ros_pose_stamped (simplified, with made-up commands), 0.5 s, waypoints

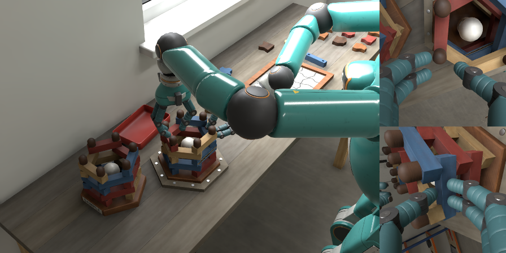R 483 174 114, 56 66 -51, -33 -39 -86, 11, tips 0 -15 146, 12 13 147, -12 13 147. L 538 292 183, 0 1 -100, -64 -77 -1, 26, tips 0 22 146, 12 -21 147, -12 -21 147. Base. Camera 81 1032 924, 37 -67 -65, -88 -48 0
right_pose: {position: {x: 0.4830, y: 0.1742, z: 0.1143}, orientation: {x: -0.816, y: 0.299, z: -0.171, w: 0.465}}
right_gripper: {position: 0.0109}
right_thumb: {thumb_x: 0.0000, thumb_y: -0.0148, thumb_z: 0.1456}
right_index: {index_x: 0.0115, index_y: 0.0133, index_z: 0.1467}
right_middle: {middle_x: -0.0115, middle_y: 0.0131, middle_z: 0.1465}
left_pose: {position: {x: 0.5384, y: 0.2918, z: 0.1827}, orientation: {x: -0.941, y: 0.337, z: 0.001, w: 0.004}}
left_gripper: {position: 0.0263}
left_thumb: {thumb_x: 0.0000, thumb_y: 0.0223, thumb_z: 0.1456}
left_index: {index_x: 0.0115, index_y: -0.0211, index_z: 0.1465}
left_middle: {middle_x: -0.0115, middle_y: -0.0211, middle_z: 0.1465}
base: {forward: 0.0000, left: 0.0000, turn_left: 0.000}

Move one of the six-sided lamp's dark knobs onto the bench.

right_pose: {position: {x: 0.4873, y: 0.1782, z: 0.1025}, orientation: {x: -0.816, y: 0.299, z: -0.171, w: 0.465}}
right_index: {index_x: 0.0115, index_y: 0.0134, index_z: 0.1470}
right_middle: {middle_x: -0.0115, middle_y: 0.0134, middle_z: 0.1470}
left_pose: {position: {x: 0.5383, y: 0.2919, z: 0.1826}, orientation: {x: -0.941, y: 0.337, z: 0.001, w: 0.004}}
left_gripper: {position: 0.0265}
left_thumb: {thumb_x: 0.0000, thumb_y: 0.0230, thumb_z: 0.1460}
left_index: {index_x: 0.0115, index_y: -0.0214, index_z: 0.1458}
left_middle: {middle_x: -0.0115, middle_y: -0.0214, middle_z: 0.1458}
base: {forward: -0.0002, left: 0.0001, turn_left: 0.000}
